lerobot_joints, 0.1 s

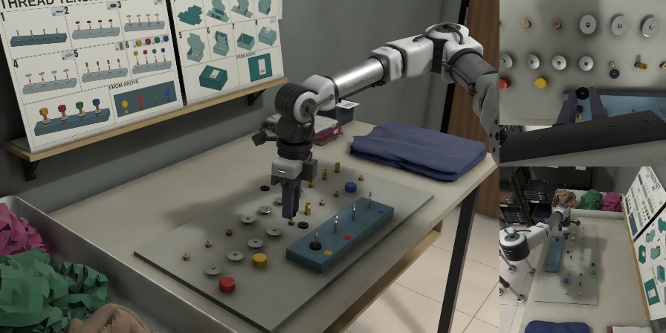R joints 42 101 -97 125 -86 77 -122, 614 133 95, 2 1 -100, 41 -91 0, 23. Torso joints 648. Base. Camera -42 793 597, 70 -59 -40, -64 -77 0
{"j1.pos": 42.3, "j2.pos": 100.7, "j3.pos": -97.2, "j4.pos": 125.4, "j5.pos": -86.1, "j6.pos": 77.5, "j7.pos": -122.1, "grip.pos": 21, "t1.pos": 647.8, "forward.pos": 0.0, "left.pos": 0.0, "turn_left.pos": 0.0}

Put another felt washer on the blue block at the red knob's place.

{"j1.pos": 50.6, "j2.pos": 101.9, "j3.pos": -96.0, "j4.pos": 132.9, "j5.pos": -85.4, "j6.pos": 77.5, "j7.pos": -125.5, "grip.pos": 17, "t1.pos": 647.9, "forward.pos": 0.0, "left.pos": 0.0, "turn_left.pos": 0.0}
